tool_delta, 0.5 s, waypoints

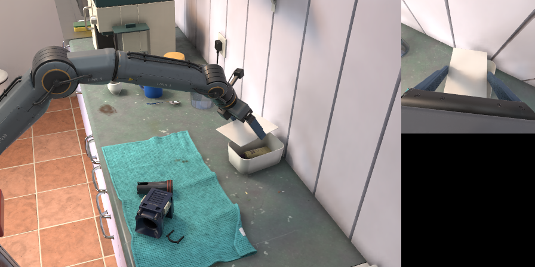R 166 819 1208, 45 81 38, 63 2 -78, 120. Camera 943, 1 58 82, 100 -1 0

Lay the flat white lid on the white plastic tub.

R487539517488500517491
